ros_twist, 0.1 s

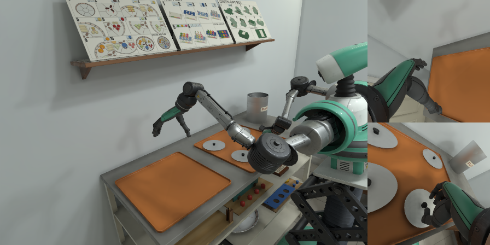R 373 -11 34, 2 -1 -100, 85 -53 3, 16, tips 17 25 107, 17 68 108, 6 44 74, -10 41 66, -21 39 59. L 470 575 292, 1 0 -100, -85 -53 -1, 96, tips 15 21 118, 21 -114 119, 4 -115 120, -12 -115 117, -28 -112 97. Base. Camera -193 1035 664, 73 -57 -37, -64 -76 -7

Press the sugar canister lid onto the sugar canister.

right_twist: {linear: {x: 0.001, y: 0.005, z: -0.077}, angular: {x: 0.00, y: 0.00, z: 0.00}}
right_gripper: {position: 0.009}
right_thumb: {thumb_x: 0.000, thumb_y: 0.025, thumb_z: 0.000}
right_index: {index_x: 0.000, index_y: -0.025, index_z: 0.000}
right_middle: {middle_x: 0.000, middle_y: 0.000, middle_z: 0.000}
right_ring: {ring_x: 0.000, ring_y: 0.000, ring_z: 0.000}
right_little: {little_x: 0.000, little_y: 0.000, little_z: 0.000}
left_twist: {linear: {x: 0.000, y: 0.000, z: 0.000}, angular: {x: 0.00, y: 0.00, z: 0.00}}
left_gripper: {position: 0.096}
left_thumb: {thumb_x: 0.000, thumb_y: 0.000, thumb_z: 0.000}
left_index: {index_x: 0.000, index_y: 0.000, index_z: 0.000}
left_middle: {middle_x: 0.000, middle_y: 0.000, middle_z: 0.000}
left_ring: {ring_x: 0.000, ring_y: 0.000, ring_z: 0.000}
left_little: {little_x: 0.000, little_y: 0.000, little_z: 0.000}
cmd_vel: {linear: {x: 0.000, y: 0.000}, angular: {z: 0.00}}
